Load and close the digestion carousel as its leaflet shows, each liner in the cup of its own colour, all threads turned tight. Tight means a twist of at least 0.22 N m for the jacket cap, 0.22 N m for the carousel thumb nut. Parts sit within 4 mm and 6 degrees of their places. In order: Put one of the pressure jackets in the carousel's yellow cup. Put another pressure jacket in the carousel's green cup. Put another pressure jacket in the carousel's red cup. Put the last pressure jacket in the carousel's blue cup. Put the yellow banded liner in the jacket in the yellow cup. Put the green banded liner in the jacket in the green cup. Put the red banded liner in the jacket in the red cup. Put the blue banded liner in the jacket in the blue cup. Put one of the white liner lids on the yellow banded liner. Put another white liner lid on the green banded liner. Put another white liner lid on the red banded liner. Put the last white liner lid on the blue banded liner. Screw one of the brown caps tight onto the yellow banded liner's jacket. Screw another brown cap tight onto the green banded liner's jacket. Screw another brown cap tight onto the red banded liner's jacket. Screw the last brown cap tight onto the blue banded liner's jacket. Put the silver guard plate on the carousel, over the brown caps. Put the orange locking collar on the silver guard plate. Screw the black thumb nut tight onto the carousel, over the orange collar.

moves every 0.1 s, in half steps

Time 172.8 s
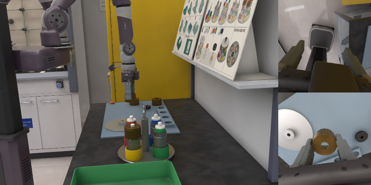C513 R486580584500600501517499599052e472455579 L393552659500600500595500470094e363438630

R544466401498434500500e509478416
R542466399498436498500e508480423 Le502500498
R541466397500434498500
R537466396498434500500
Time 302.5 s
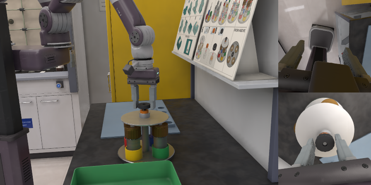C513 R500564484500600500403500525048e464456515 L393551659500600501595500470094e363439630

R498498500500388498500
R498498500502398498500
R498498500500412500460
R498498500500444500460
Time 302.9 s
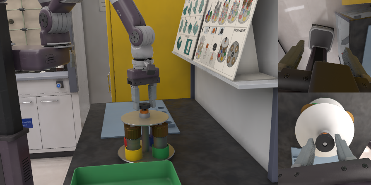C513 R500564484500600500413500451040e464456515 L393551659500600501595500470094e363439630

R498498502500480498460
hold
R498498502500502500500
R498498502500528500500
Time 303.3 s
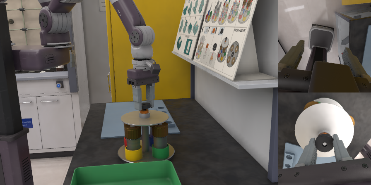C513 R500564484500600500418500443039e464456515 L393551659500600501595500470094e363439630

R498500502500560500500
R498500502500588500500
R498502502500606500500
R498502502500614500500
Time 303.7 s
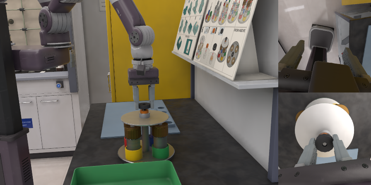C513 R500564484500600500400500500039e464456515 L393551659500600501595500470094e363439630

R498502502500616500500
R500502502500616500500
R500502502500614502500
R500502502500614502500
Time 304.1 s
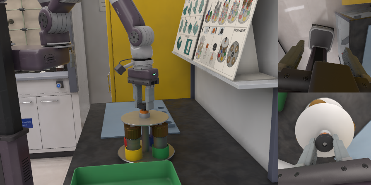C513 R500564484500600500435500576039e464456515 L393551659501600501595500470094e363439630

R500502502498616502500
R500502502500616502500
R500502502500616500500
R500502500498616500500
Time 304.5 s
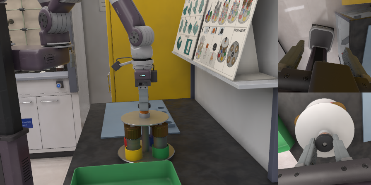C513 R500564484500600500516500599039e464456515 L393551659500600501595500470094e363439629

R500502500500616502500
R500502500500614502500
R500502500498616502500
R500502500498616502500
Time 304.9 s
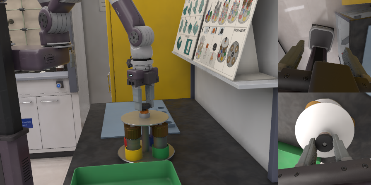C513 R500564484501600501585499552039e464456515 L393552659501600501595500470094e363439629

R500502500498616502500
R500502500498614502500
R498502500500614502500
R498502500500616502500
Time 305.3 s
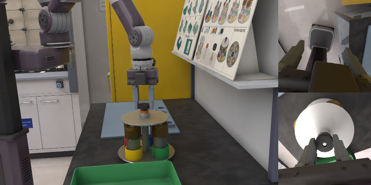C513 R500564484501600500595499469039e464456515 L393552659500600501595500470094e363439629

R498502500500616502500
R498502500500614502500
R498502500500616502500
R498502500500616502500
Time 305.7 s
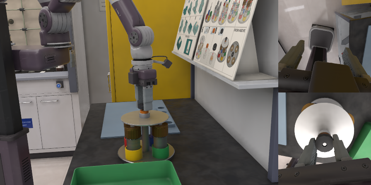C513 R500564484501600500538499408039e464456515 L393552659500600501595500470094e363439629

R498502500500616502500
R498502500500604502500
R498502502502588502500
R498502502502556500500
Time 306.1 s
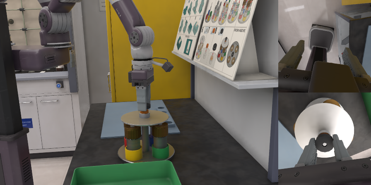C513 R500564484500600500463500407039e464456515 L393552659500600501595500470094e363439629

R498502502500522500500
hold
hold
R498498500
hold
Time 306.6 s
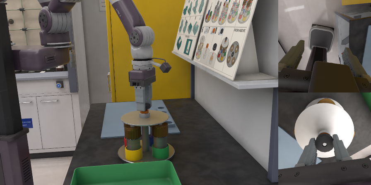C513 R500564484500600500454500411039e464456515 L393551659500600501595500470094e363439629

hold
hold
R498498500500500500510
R498498500500500500509
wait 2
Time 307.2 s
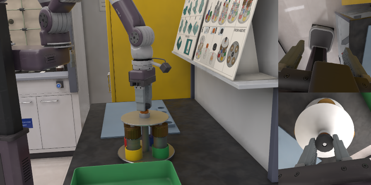C513 R500564484500600500454500411046e464456515 L393551659500600501595500470094e363439630

hold
hold
hold
R498498502500480500500
R498498502500446500500
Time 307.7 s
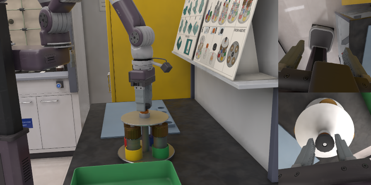C513 R500564484500600500465500406048e464456515 L393551659500600501595500470094e363439630

R498498500502416500500
R498498500502398500500
R498498500500388500500
R498498500500386498500
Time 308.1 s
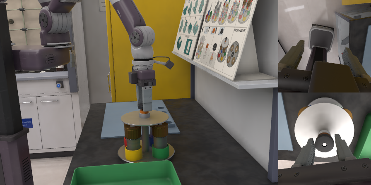C513 R500564484500600500530500405048e464456515 L393551659500600501595500470094e363439630

R498498502502386500500
R498498500502386500500
R498498500500386500500
R498498500500386498500
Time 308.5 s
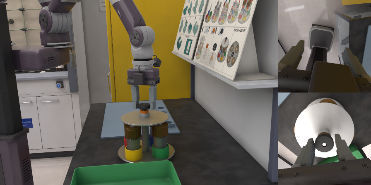C513 R500564484500600500596500471048e464456515 L393551659500600501595500470094e363439630

R498498500502384498500
R498498500502384500500
R498498500500386500500
R498498500500386500500
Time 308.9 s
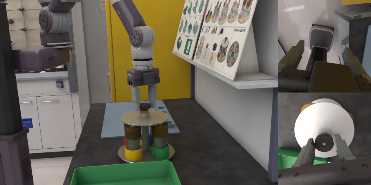C513 R500564484500600500584500554048e464456515 L393551659500600501595500470094e363439630

R498498500500386500500
R498498500500386500500
R498498500500384498500
R498498500500386498500
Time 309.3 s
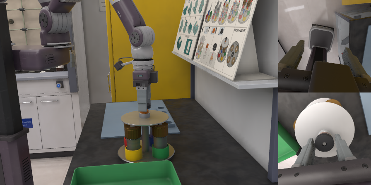C513 R500565484500600500524500597048e464456515 L393551659500600501595500470094e363439630

R496498501500386500500
R498498500500386500500
R498498502500384500500
R498498502500384500500
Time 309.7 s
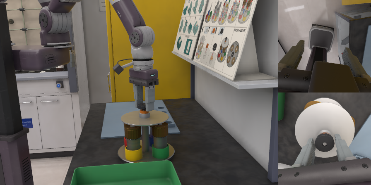C513 R500565485500600500433500574048e464456515 L393551659500600501595500470094e363439630

R498498500502386500500
R498498500502386500500
R498498500500384498500
R498498500500384498500
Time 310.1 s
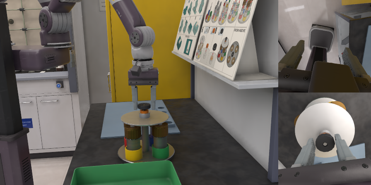C513 R500565484500600500400500497048e464456515 L393551659500600501595500470094e363439630

R496498501500396500500
R498498500500410500460
R498498500500438498460
R500498500500472498460
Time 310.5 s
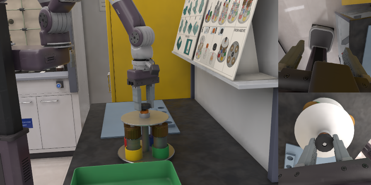C513 R500565484500600500417500444039e464456515 L393551659500600501595500470094e363439630

hold
hold
R500498500500522500500
R500500500500556500500
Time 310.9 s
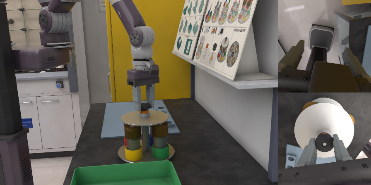C513 R500565484500600500412500452039e464456515 L393551659500600501595500470094e363439630

R500500500500586498500
R500502500500604500500
R500502500500614500500
R500502500500616500500
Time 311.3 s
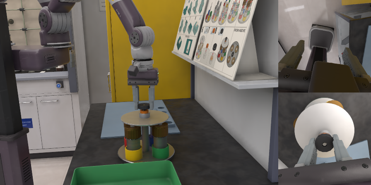C513 R500565484500600500404500527039e464457515 L393552659500600501595500470094e363439630

R500502500500616500500
R498502500498616500500
R498502500498616500500
R498502500500616500500
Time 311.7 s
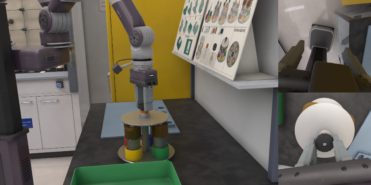C513 R500565484500600500449500586039e464457515 L393552659500600501595500470094e363439629

R498502500500618500500
R498502500498616502500
R498502500500616502500
R498502502500616500500
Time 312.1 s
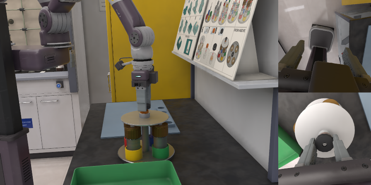C513 R500565484500600501542499591039e464457515 L393551659500600501595500470094e363439629

R498502502498616500500
R498502502498618502500
R498502502500618502500
R498502502500616502500
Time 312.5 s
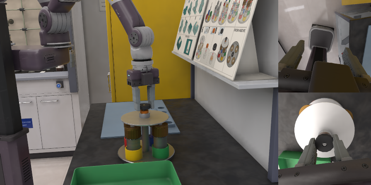C513 R500565484501600500597499526039e464457515 L393551659501600501595500470094e363439629

R498502502500614502500
R498502502500616502500
R498502502500616502500
R498502502500616502500
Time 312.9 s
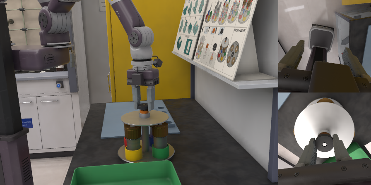C513 R500565484501600500583499444039e464457515 L393551659500600501595500470094e363439629

R500502502500616502500
R500502502500616502500
R500502502502616502500
R500502502502616502500
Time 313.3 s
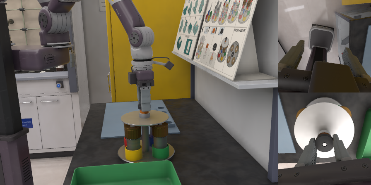C513 R500565484500600500511500401039e464457515 L393551659501600501595500470094e363439629

R500502502500608500500
R500502502500594500500
R500502502500562500500
R500502502500528500500
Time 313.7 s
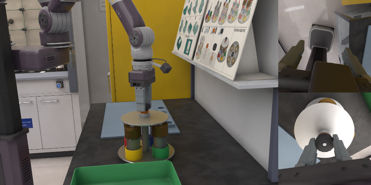C513 R500565484500600500455500410039e464457515 L393551659500600501595500470094e363439629

hold
hold
R498498500
hold
hold
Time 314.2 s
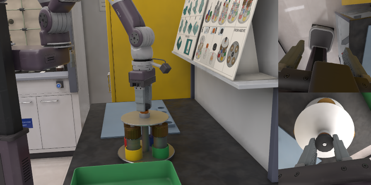C513 R500565484500600500454500411039e464457515 L393551659500600501595500470094e363439629

hold
hold
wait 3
R498498500500500500510
R498498500500500500509
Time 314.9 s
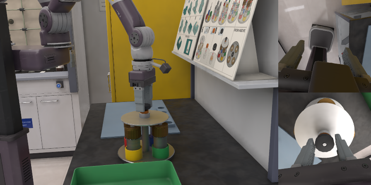C513 R500565484500600500454500411049e464457515 L393551659500600501595500470094e363439630

hold
R498498500500476500500
R498498502500444500500
R498498502500414500500
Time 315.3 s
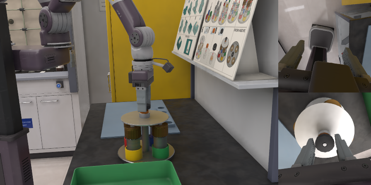C513 R500565484500600500481500402048e464457515 L393551659500600501595500470094e363439630

R498498500502396500500
R498498500502388500500
R498498500502386498500
R498498500500384498500
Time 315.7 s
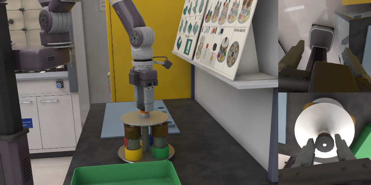C513 R500565484500600500561500421048e464457515 L393551659500600501595500470094e363439630

R498498500500386498500
R498498500500386500500
R498498500500386500500
R498498500502386500500
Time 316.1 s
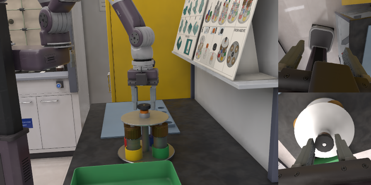C513 R500565484500600500600500494048e464457515 L393551659500600501595500470094e363439630

R498498500502386500500
R498498500500384500500
R498498500500384500500
R498498502500386500500
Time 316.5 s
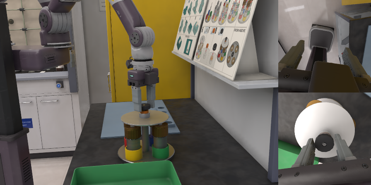C513 R500565484500600500569500573048e464457515 L393551659500600501595500470094e363439630

R498498500500386500500
R498498500500386500500
R498498500502386500500
R498498500502384500500
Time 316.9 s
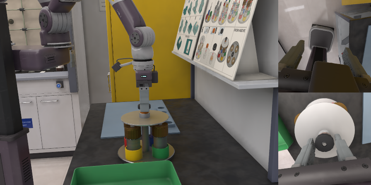C513 R500565484500600501489499599048e464457515 L393551659500600501595500470094e363439630

R498498500500386498500
R498498500500386498500
R498498500500384500500
R498498500500386500500
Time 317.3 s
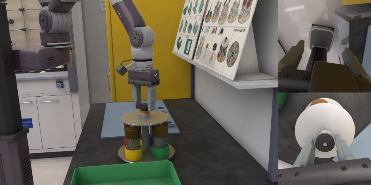C513 R500565484500600500417500556048e464457515 L393551659500600501595500470094e363439630

R498498502500386498500
R496498501502386498500
R496498501500386500500
R498498500500396500500
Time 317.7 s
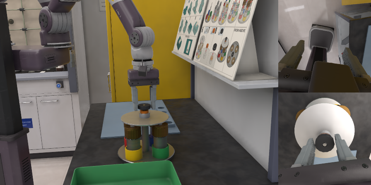C513 R500565484500600500403500475048e464457515 L393551659500600501595500470094e363439630

R498498500500410500460
R498498500500442500460
R498498500500476498490
R500498500500496498490
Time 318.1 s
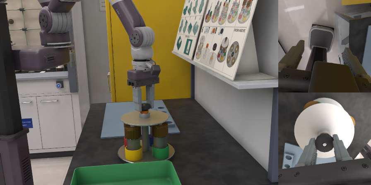C513 R500565484500600500418500443039e464457515 L393551659500600501595500470094e363439630

R500498500500502500490
R498500500500526500500
R498500500500558500500
R498502500500586500500
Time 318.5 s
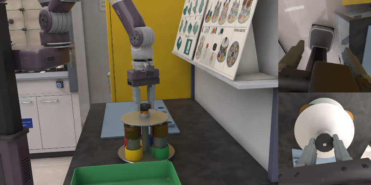C513 R500565484500600500405500469039e464457515 L393552659500600501595500470094e363439630

R498502502500604500500
R498502502500612500500
R498502500498614500500
R498502500498616500500
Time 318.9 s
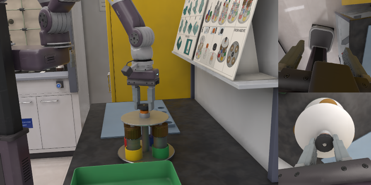C513 R500565484500600500413500549039e464457515 L393552659500600501595500470094e363439630

R498502500498616500500
R498502500500616500500
R498502500500616502500
R498502500500616502500
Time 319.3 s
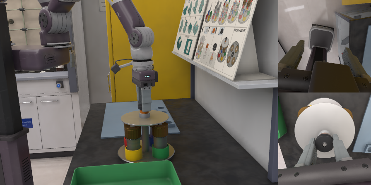C513 R500565484500600500481500598039e464457515 L393552659500600501595500470094e363439630

R500502500500616502500
R500502500500616502500
R500502500500616502500
R498502500498616502500
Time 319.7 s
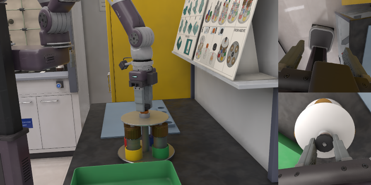C513 R500565484501600500563499578039e464457515 L393552659501600501595500470094e363439629

R498502500498616502500
R498502500500616502500
R498502500500616502500
R498502500500614502500
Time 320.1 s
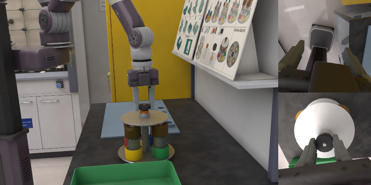C513 R500565484501600500600499503039e464457515 L393552659500600501595500470094e363439629

R498502500500614502500
R498502500500616502500
R498502500500616502500
R498502500500616502500
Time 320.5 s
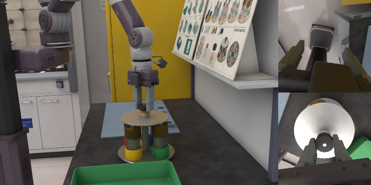C513 R500565484501600500567499426039e464457515 L393552659500600501595500470094e363439629

R498502500500616502500
R498502500502616502500
R498502502502616502500
R498502502502606502500
